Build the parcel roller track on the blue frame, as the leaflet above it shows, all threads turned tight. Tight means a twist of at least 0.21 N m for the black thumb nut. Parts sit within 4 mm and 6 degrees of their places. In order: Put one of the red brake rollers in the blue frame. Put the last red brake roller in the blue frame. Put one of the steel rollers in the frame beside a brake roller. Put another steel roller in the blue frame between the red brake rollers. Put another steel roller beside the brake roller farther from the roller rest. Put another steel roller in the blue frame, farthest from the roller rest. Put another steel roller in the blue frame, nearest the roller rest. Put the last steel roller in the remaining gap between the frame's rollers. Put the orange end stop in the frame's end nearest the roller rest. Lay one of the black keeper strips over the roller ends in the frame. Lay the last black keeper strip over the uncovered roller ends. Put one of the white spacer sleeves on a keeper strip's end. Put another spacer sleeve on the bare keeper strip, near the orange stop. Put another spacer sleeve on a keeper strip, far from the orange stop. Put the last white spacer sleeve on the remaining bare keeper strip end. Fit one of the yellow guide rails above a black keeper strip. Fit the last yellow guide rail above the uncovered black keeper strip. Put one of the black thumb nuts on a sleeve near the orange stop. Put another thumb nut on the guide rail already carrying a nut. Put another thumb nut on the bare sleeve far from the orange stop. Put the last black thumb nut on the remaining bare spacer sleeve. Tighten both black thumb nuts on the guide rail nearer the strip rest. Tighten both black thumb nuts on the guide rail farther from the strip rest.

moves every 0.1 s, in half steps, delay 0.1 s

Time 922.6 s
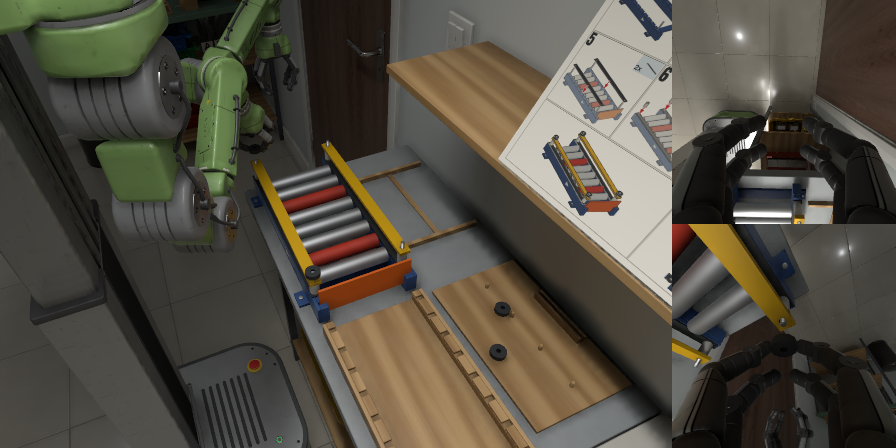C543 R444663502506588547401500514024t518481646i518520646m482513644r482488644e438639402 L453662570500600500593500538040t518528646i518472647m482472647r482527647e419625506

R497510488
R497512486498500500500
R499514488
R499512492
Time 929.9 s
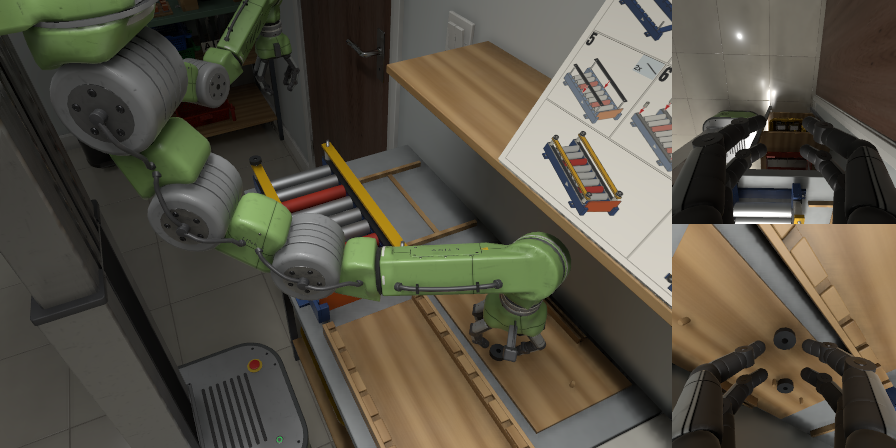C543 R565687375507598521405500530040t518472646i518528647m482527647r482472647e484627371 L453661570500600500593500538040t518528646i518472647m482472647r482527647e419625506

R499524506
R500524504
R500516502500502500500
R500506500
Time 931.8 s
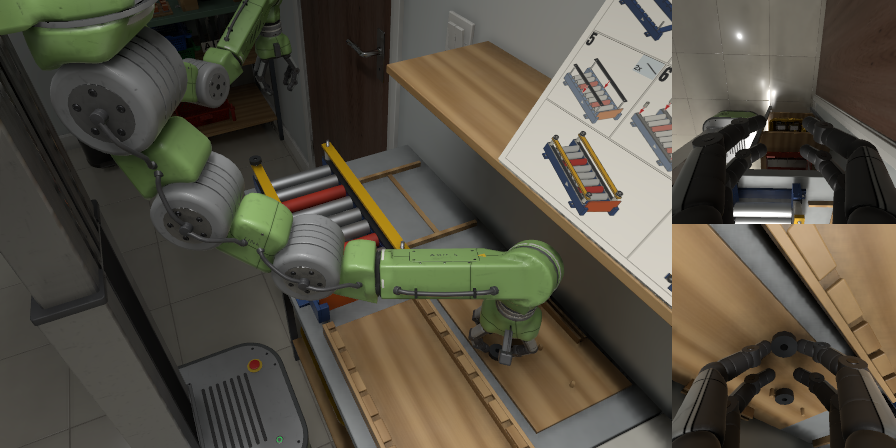C543 R565692376507598521405500531025t518480646i518520646m482515645r482485645e484628372 L453661570500600500593500538040t518528646i518472647m482472647r482527647e419625506

Ri500482493r500514494
Rt500514495i500481493m500491497r500509497
hold
hold
R498494500
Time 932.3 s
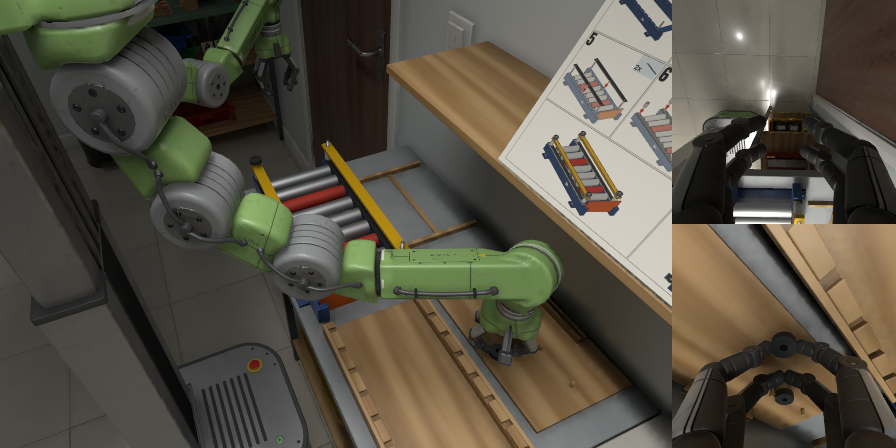C543 R565692376507598521405500531023t518481646i518520646m482506642r482494642e483628372 L453661570500600500593500538040t518528646i518472647m482472647r482527647e419625506

R498484502
R492476517
R480472542502500498500
R470474567
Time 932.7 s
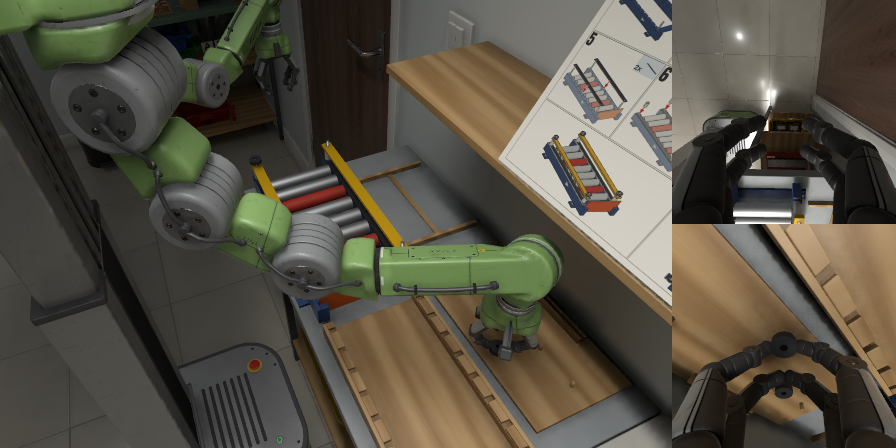C543 R564689379507597521405500531023t518481646i518520646m482506642r482494642e481629373 L453661570500600500593500538040t518528646i518472647m482472647r482527647e419625506

R464478584502500498500
R461482594502500498500
R459484596502500498500
R459484594504500496500
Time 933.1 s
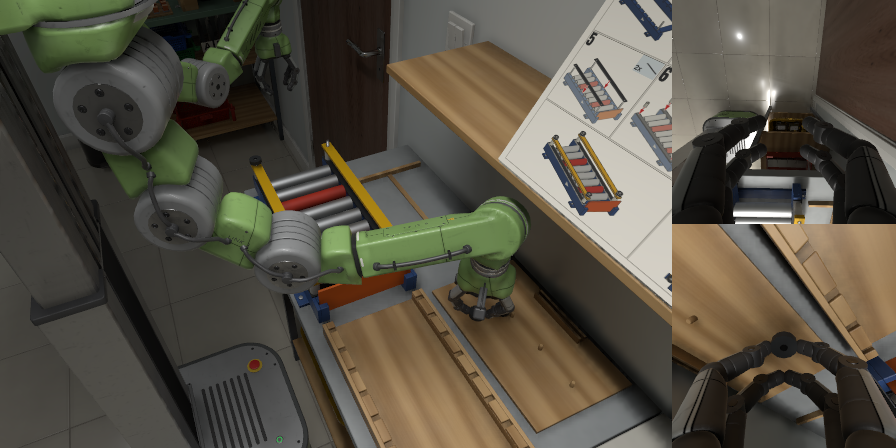C543 R556684398510597522405502532023t518481646i518520646m482506642r482494642e472632380 L453662570500600500593500538040t518528646i518472647m482472647r482527647e419625506

R458484592
R458486592504500498500
R459488594504500496500
R456488592
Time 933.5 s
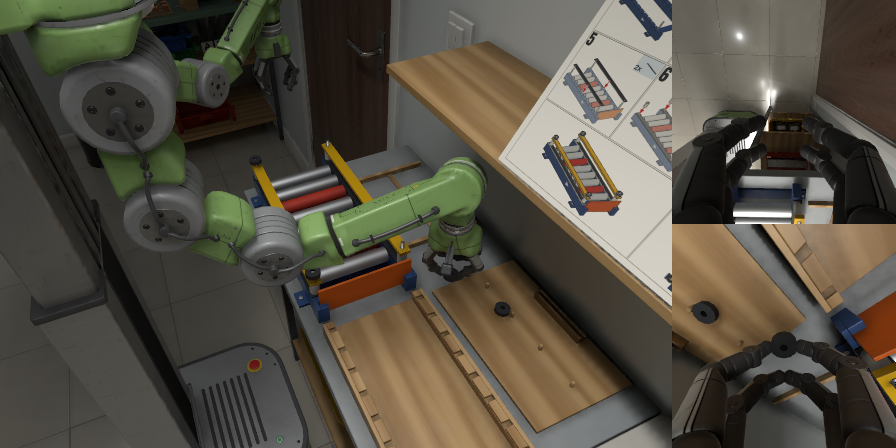C543 R547681419513596523405505532023t518481646i518520646m482506642r482494642e465635385 L453662570500600500593500538040t518528646i518472647m482472647r482527647e419625506

R456488592504500498500
R454490591504500498500
R454488591504500496500
R454486593
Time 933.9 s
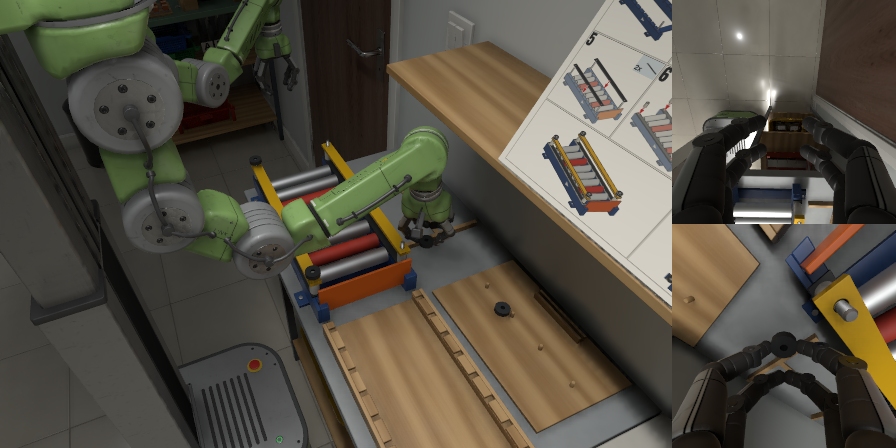C543 R538679440515596524406507532023t518481646i518520646m482506642r482494642e461636390 L453662570500600500593500538040t518528646i518472647m482472647r482527647e419625506

R452486591504500498500
R452486591
R452486589502500498500
R452484589
